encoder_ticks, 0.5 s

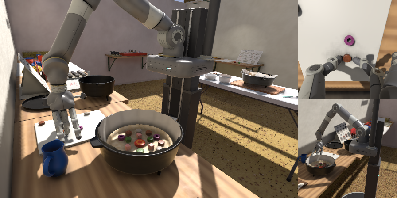R joints 19 54 9 97 -21 34 -92, 610 -117 37, 0 1 -100, 17 99 1, 32, tips 0 -29 176, 30 125 157, 0 26 178, -30 124 157. Torso joints 837. Base. Camera 810 601 439, -66 -66 -35, -72 70 5
2265,2666,2146,3151,1805,2441,1000,32,0,-29,176,30,125,157,0,26,178,-30,124,157,837,0,0,2048

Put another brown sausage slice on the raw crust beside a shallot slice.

2265,2671,2145,3151,1806,2433,1004,25,0,-23,176,30,124,157,0,21,178,-30,124,158,837,0,0,2048
